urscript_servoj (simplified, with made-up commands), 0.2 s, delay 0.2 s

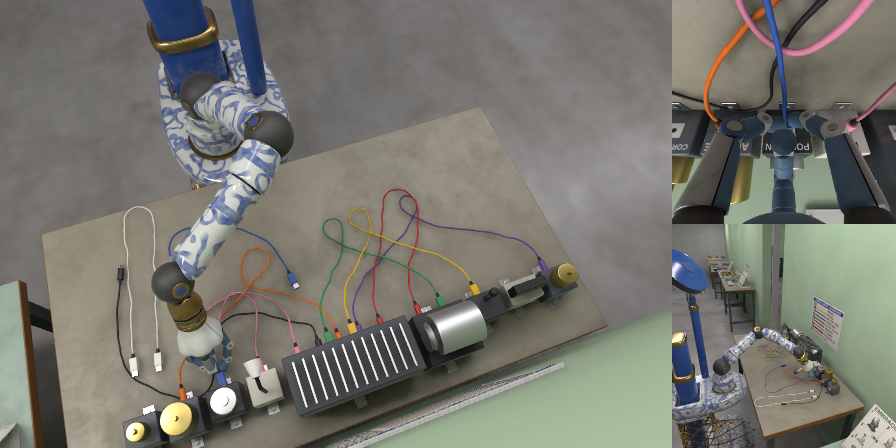R joints 153 -58 105 91 89 61 -128, 677 -142 44, 55 1 -84, 41 87 28, 10, tips 0 -6 140, 10 7 146, 18 -11 95. Torso joints 403. Base. Camera 862 32 1086, -37 15 -92, 34 94 2
servoj([2.6659, -1.0187, 1.8375, 1.5936, 1.5563, 1.0569, -2.2329])
rq_move(237)
set_thumb([0.000, -0.006, 0.140])
set_index([0.010, 0.007, 0.146])
set_middle([0.018, -0.011, 0.095])
set_torso([0.403])
set_base([0.000, 0.000, 0.0000])

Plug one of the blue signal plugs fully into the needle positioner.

servoj([2.6724, -1.0320, 1.8428, 1.5641, 1.5579, 1.0506, -2.2082])
rq_move(241)
set_thumb([0.000, 0.006, 0.135])
set_index([-0.009, -0.004, 0.133])
set_base([0.000, 0.000, -0.0001])
